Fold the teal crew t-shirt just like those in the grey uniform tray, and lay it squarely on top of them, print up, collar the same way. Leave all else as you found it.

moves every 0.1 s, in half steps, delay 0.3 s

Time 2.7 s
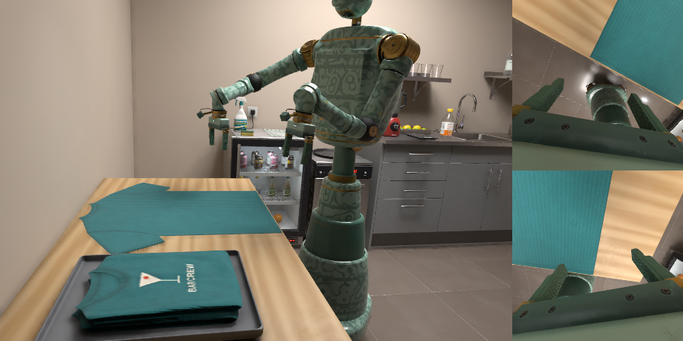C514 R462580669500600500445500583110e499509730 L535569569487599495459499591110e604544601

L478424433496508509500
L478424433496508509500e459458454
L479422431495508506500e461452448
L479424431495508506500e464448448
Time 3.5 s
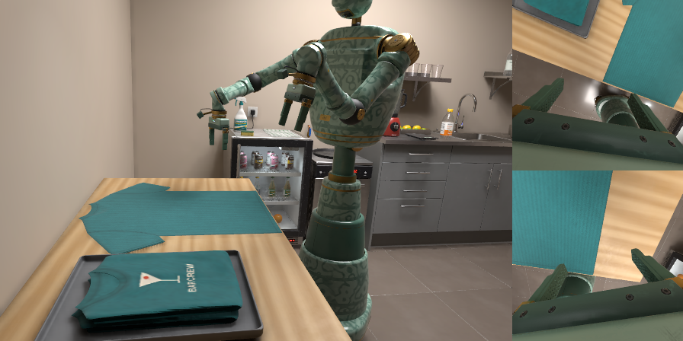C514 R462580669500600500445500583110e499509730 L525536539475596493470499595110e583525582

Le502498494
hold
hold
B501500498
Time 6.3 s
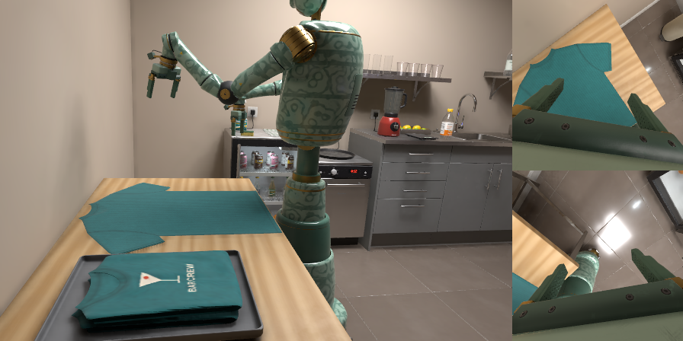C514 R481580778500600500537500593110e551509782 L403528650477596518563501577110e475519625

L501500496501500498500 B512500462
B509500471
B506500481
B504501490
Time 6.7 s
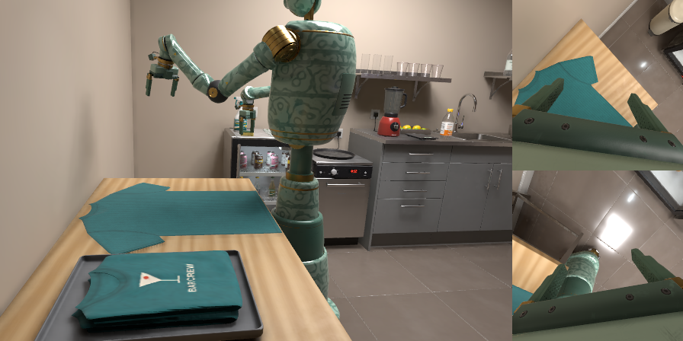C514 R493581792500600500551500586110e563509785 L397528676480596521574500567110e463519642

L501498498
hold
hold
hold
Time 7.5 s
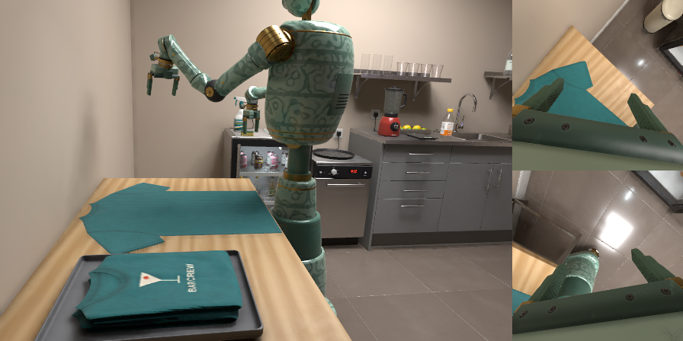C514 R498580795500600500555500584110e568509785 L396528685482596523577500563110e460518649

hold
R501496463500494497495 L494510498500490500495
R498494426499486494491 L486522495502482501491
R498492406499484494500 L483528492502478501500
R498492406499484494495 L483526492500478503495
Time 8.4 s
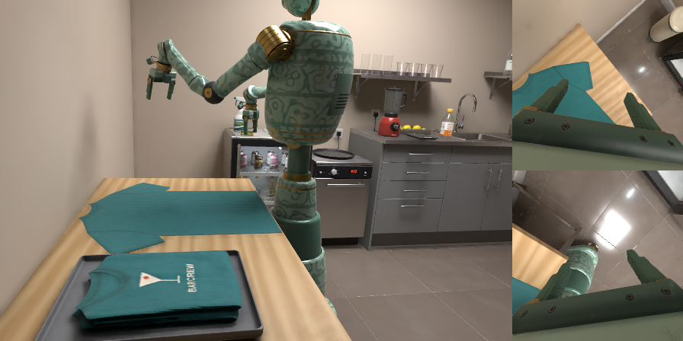C514 R497579779503600500546498589096e567510785 L393533684478595520567500574096e459520645

R497492408498484493500 L485526494499478502500
R499492409499484494495 L485526494499476502495
R500492410499484494500 L485526494502476501500
R500492410498484493496 L485526494502478501496
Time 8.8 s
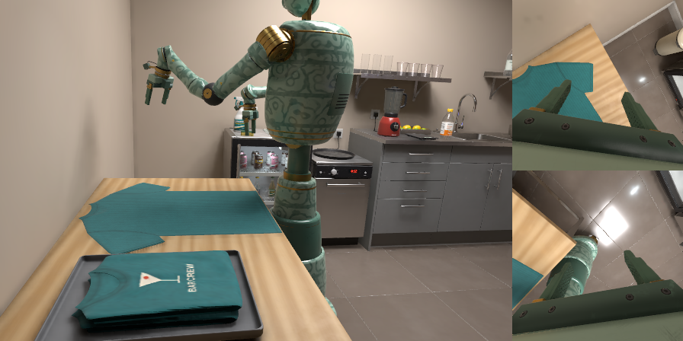C514 R497578760508600499535498594087e561512782 L389539683474595516554500584087e458522642

R499492409496484495500 L485526494500478503500
R499492409498484493495 L485526494500478503495
R499492409498484493500 L486526495502478501500
R499492409499484494495 L486526495502478501495
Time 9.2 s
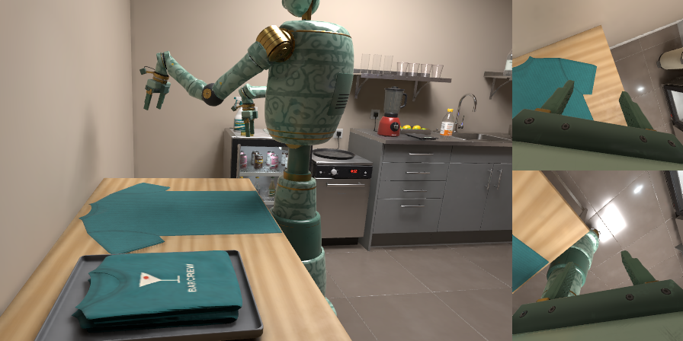C514 R497576741512599500523497597078e553514778 L386545682471595512539501592078e458522640

R499490409499482494500 L485526494502476501500
R500490410498482493496e449508449 L485526494500476503496
R500492410498484493500 L485526494500478503500
R500492410496484495495 L486526495502478501495
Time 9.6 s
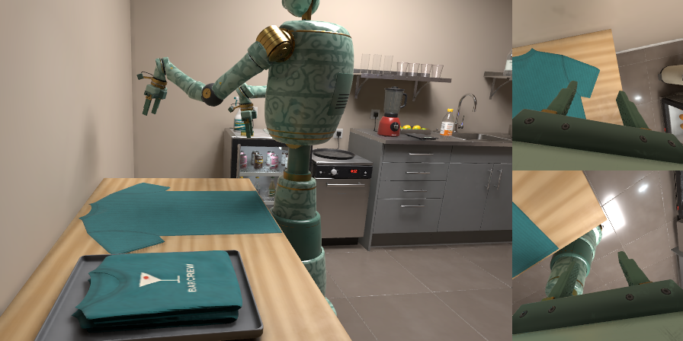C514 R497575722517599501512497599068e541515770 L383550680469595507524500597068e458522640

R499492409498484496500 L486526495500478500500
R498492410499484494496 L486524495500478500496
R498492410498484493500e457502427 L486526495500478503500
R499492412498484493495e464504425 L485526494500476503495
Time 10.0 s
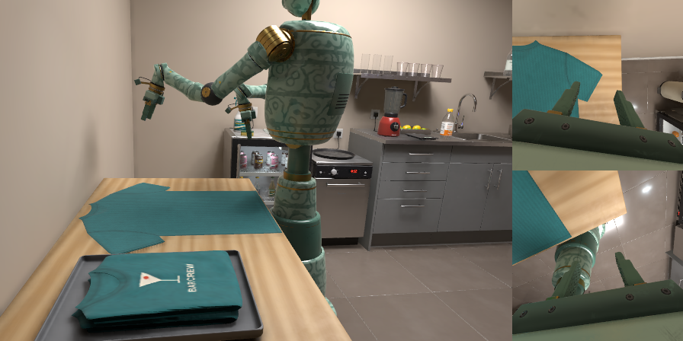C514 R497573703521598502499498600059e531516759 L380556679467594502507500600059e457521640

R500492410498484493500e466500422 L485526494500476503500
R500490417498484496500e471496423 L486522495502480501500
R501494446 L494516495502488501500
R501498478
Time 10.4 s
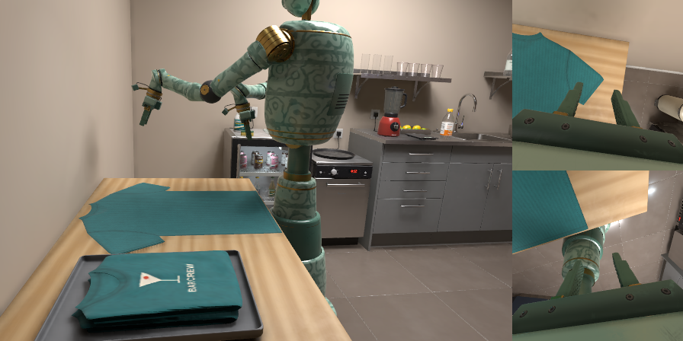C514 R497572685525597504487499599050e521516744 L376562678467594496490500599050e456519642

hold
R500498503500500500500
hold
hold
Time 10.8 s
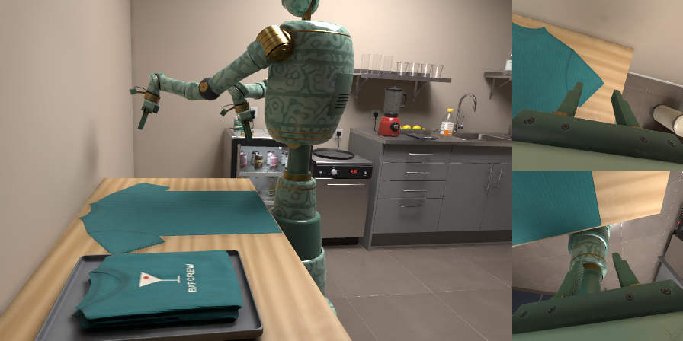C514 R496571673527596506480500598050e517515733 L375566677466594494480500598050e455517643

R501500498
R503506500e492494504 L502504501e497504500
R502516501e484490508 L502514501e497514500
R499526502e477494510 L500528500e497528500
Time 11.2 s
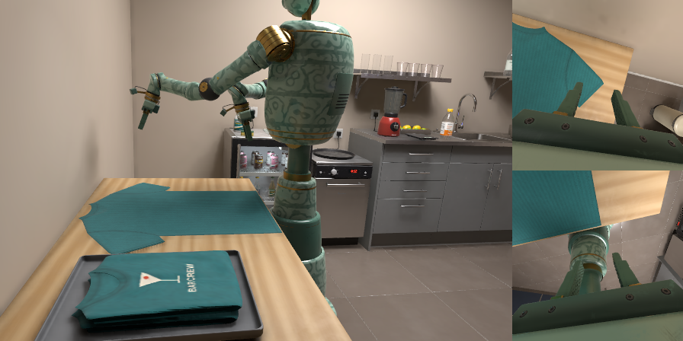C514 R496571673527596506480500598050e517515733 L375566677466594494480500598050e455517642

R500536500e478504509 L500538500e497540500
R500546500e481514506 L500548500e499546502
R500550500e485520504 L500550500e499546502
R501544498e488524503 L503546500498500499500e499546502
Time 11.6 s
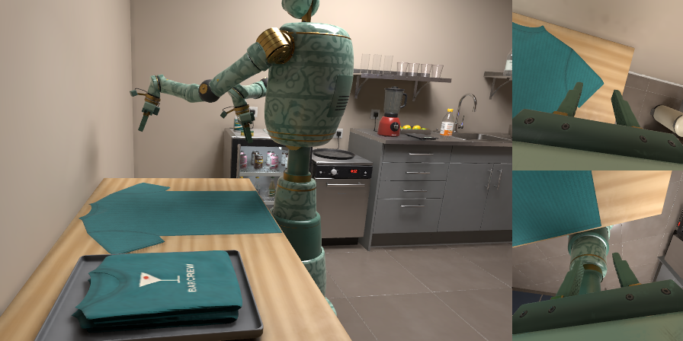C514 R497574673527596506480500598050e515514734 L375569677466594494480500598050e455520642

R501542498e488526503 L503542500e497548500
R501542498e488528503 L500542500e498550499
R500544500e488530503 L500544500e498552499
R500544500e489532504 L500544500e500554500
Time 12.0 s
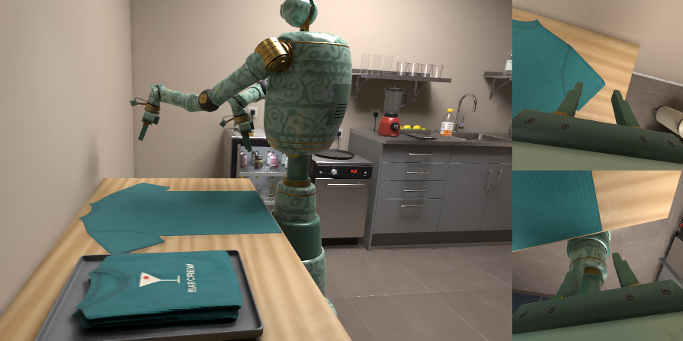C514 R497585673527596506480500598050e511519735 L375580677467594493480500598050e454532643

R500544500498500499500e489532504 L500544500e500554500
R502544501e488532503 L501544498e500554500
R500544500e488532503 L501544498e500554500
R501544498e489532502 L502544501e500554500
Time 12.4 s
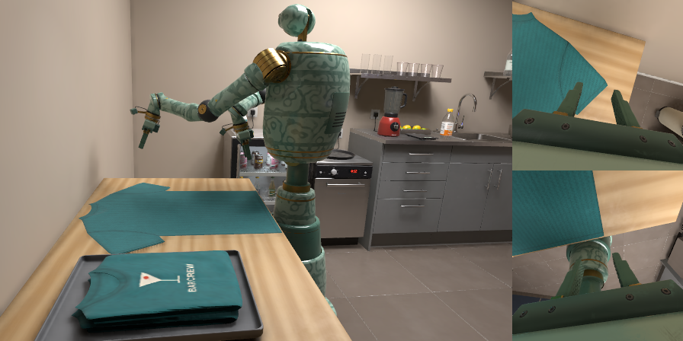C514 R496593673527596506480500598050e509524735 L375588677467594493480500598050e454540642

R500542500e487532500 L502544501e500554500
R500540500e488532503 L500542500e500552500
R502542501e486532502 L501542498e500552500
R503540500e486530502 L500538500e499552502
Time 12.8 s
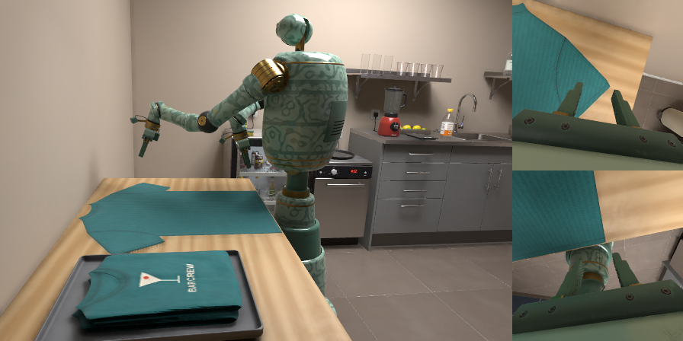C514 R496603673528596505480500598050e506531736 L375598677467594493480500598050e454551642

R501542498e484530501 L500540500e499554502
R500542500e484530501 L500540500e499556502
R500538500e483526500 L502538501e499556502
R500530500e482520501 L503530500e499554502
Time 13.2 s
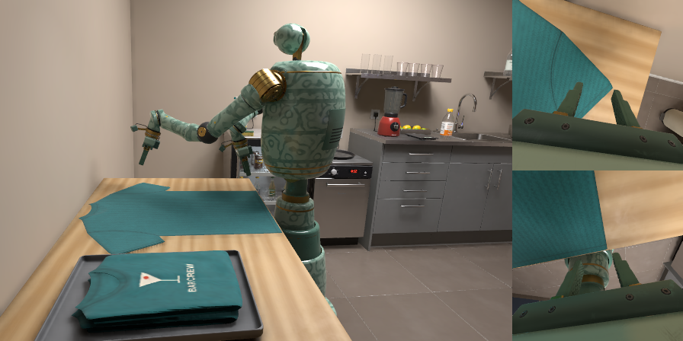C514 R497612673528596505480500598050e504538736 L375607677467594493480500598050e454562643

R500518500e486508499 L501518498e499538502
R500508500502500501500e490494497 L500506500502500501500e499518502
hold
hold
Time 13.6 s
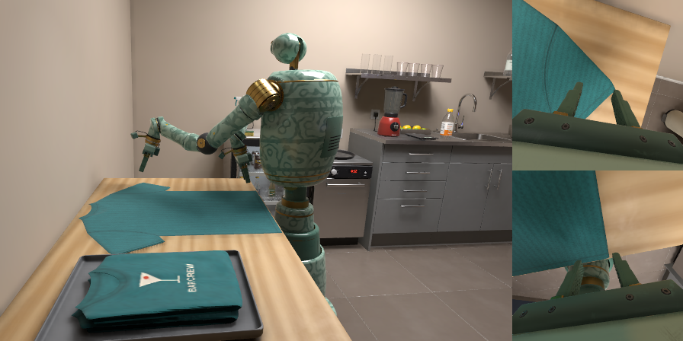C514 R496620673528596505480500598050e500543736 L375615677467594493480500598050e454574643

hold
hold
R505512496e506522502 L499518502
R508524493e513540502 L495536504
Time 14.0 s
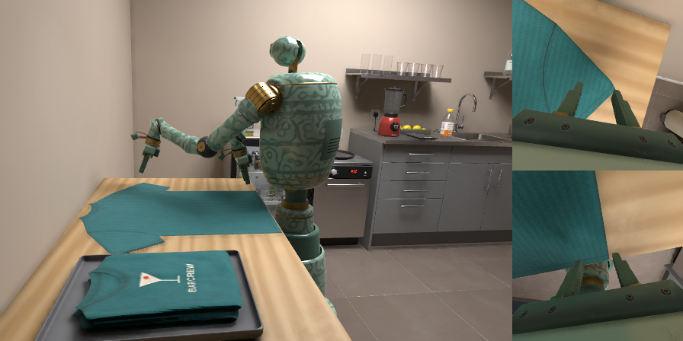C514 R496620673527596506480500598050e499542735 L375615677466594494480499598050e454576643

R509530492e514542498 L494546505
R509528492499502502500e514538498 L492542507500502500500
R510528493e517542498 L494542505
R509526494e515536496 L494540505500502500500
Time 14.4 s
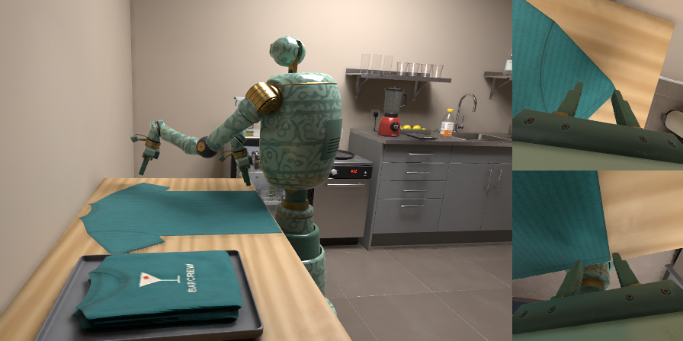C514 R497624672527596506480500598050e501548735 L374620678466594493480500598050e453576643

R505522496 L496530505
R502516497500500500500 L499518502
R501512498 L500510500
R500510500 L501510498
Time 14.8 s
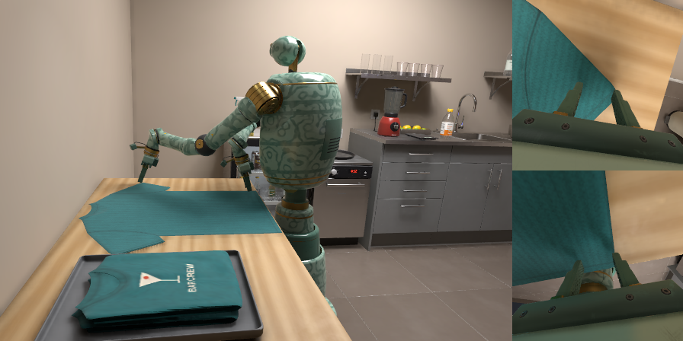C514 R499629671527596505481500598050e503554735 L372628679467594493481500598050e452574643

R500510500 L502510501
R502510501 L502510501
R502508501 L500506500
hold
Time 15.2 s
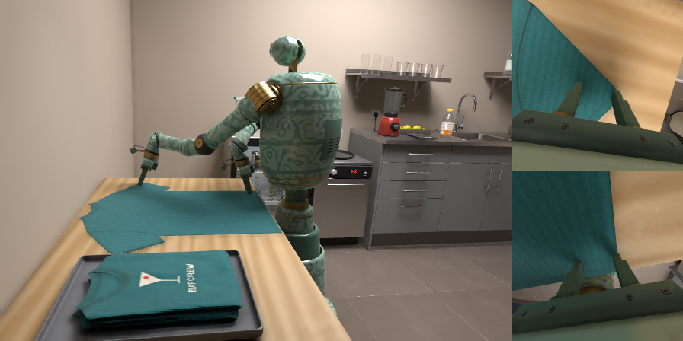C514 R499632671527596505481500598050e504556734 L372631679467594494481500598050e451573643

hold
L500504500
R502510501501500498493 L501506498500500500493
R501510498 L501506496
R502510497500500500494 L500506493500500500494
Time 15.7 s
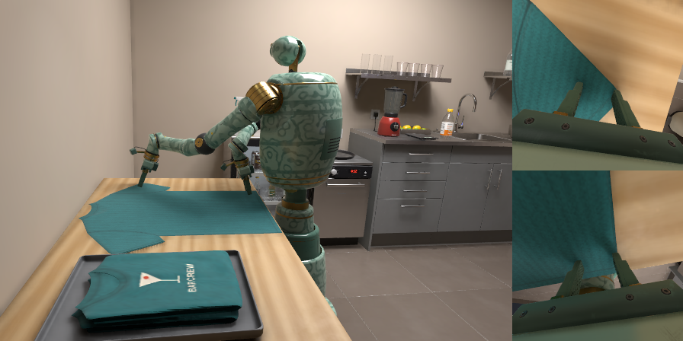C514 R499632671527596504481501598050e504556734 L372633679467594494481500598050e451573644

R502510494 L502506491
R503510492500500500494e506516495 L502506491498500499494
R504510491e506518492 L503506490
R503510492501500498494e506514492 L503506490500500500494
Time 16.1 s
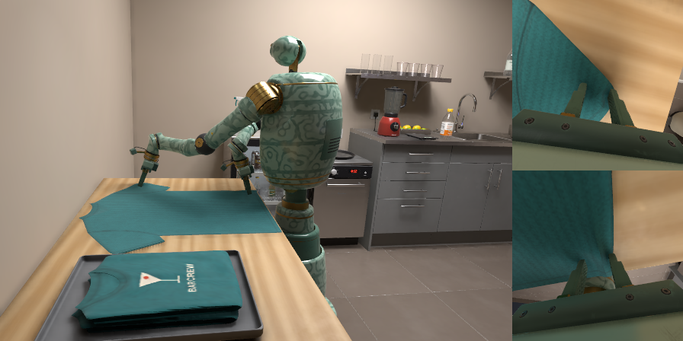C514 R499632670527596504481501598037e504557734 L372633679466594494481500598038e451574643

R503510492 L503506490
R503510492502502501494 L503506490501500498494
R503510492 L502506491
R503510492500500500494 L502506491498500499494
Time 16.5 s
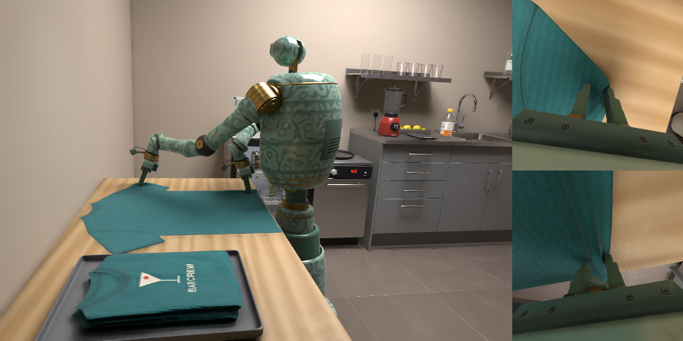C514 R499632669527596504481501598025e505558732 L373633677466594493482500598026e452575642

R504510491 L503506490
R503510492500500500493e508516493 L503506490500500500493
R503510490500500500493e509518492 L502506487500500500493
R503510490 L502506487
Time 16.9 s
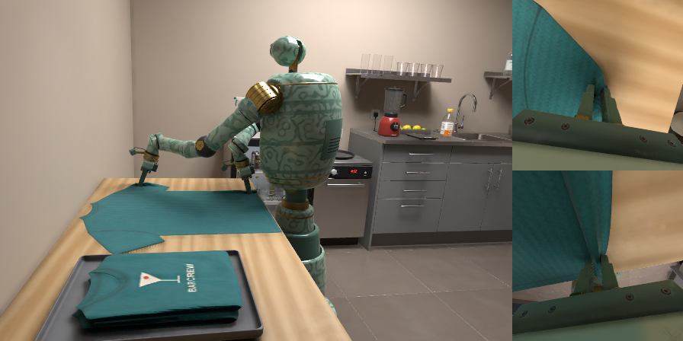C514 R500632667527596505482500598013e504558731 L373633676466594494482500598014e452576641

hold
hold
hold
hold
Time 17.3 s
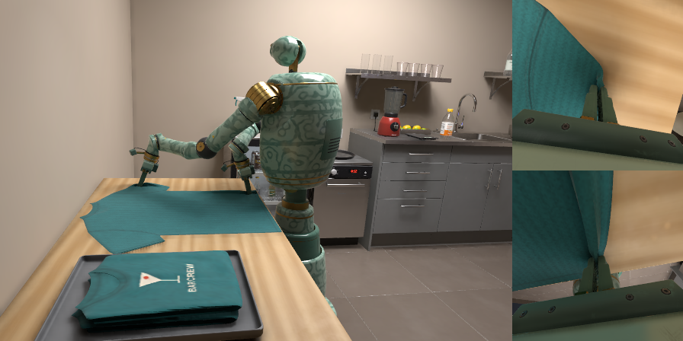C514 R500632666527596505481500598004e505560730 L373633674466594494482500598005e453577639

R503506500501500498500 L502498494500498497500
R503502500 L502488494
R504500498 L499474494503500500495
R504496498 L502462494504500501500
R501494498 L503458490504500501500
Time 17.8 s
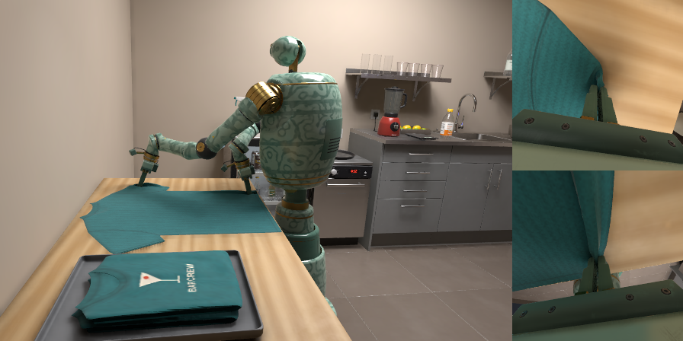C514 R500632665527596505481500598004e505560729 L373632674467594494481500598004e453577639

R500492500 L504456485504500501500
R500492500 L504456481504500501500
R501492498 L505454476504500501500
R501492498 L505452471504498501500
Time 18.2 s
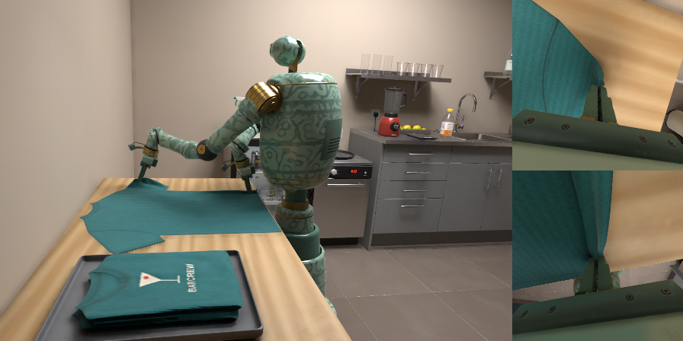C514 R500631665527596505481500598004e505559729 L374623672466594497481497598003e455579637

R501494498 L507452465506498499500
R501494498 L510454457507500500500e507510475
L510456450506500502500e508512473
R501496498 L511458443506500502500e509512474
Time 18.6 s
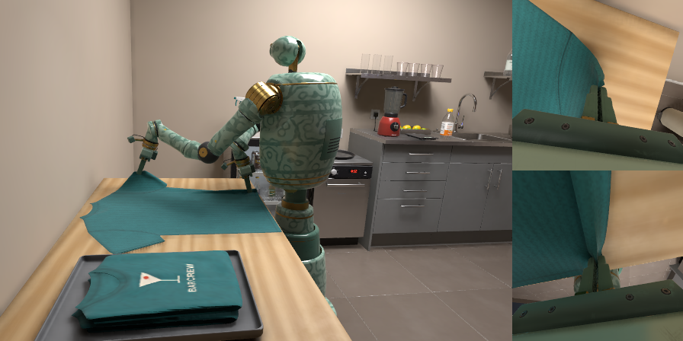C514 R500629665527596505481500598004e504558730 L374615667466594500481493598003e456580635

L511464443506500499500
L508478463
hold
L500500500
